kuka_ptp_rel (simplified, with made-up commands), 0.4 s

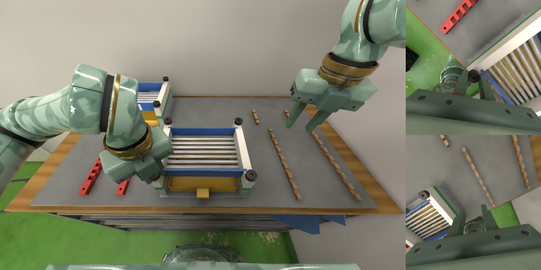R joints 129 57 -98 122 149 -117 122, 415 -239 218, 0 0 -100, -31 -95 0, 36. L joints 88 32 -65 140 151 -142 -162, 319 117 145, 0 0 -100, 59 -80 0, 25. Torso joints 247. Base. Head 0 50. Camera 182 0 457, 64 0 -77, 0 -100 0

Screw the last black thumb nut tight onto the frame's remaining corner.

R: PTP_REL {A1 0.11, A2 -0.05, A3 0.00, A4 0.10, A5 0.08, A6 -0.01, A7 0.15}
L: PTP_REL {A1 0.03, A2 0.11, A3 0.06, A4 0.17, A5 -0.03, A6 0.12, A7 0.00}
L: GRIP(35.2)
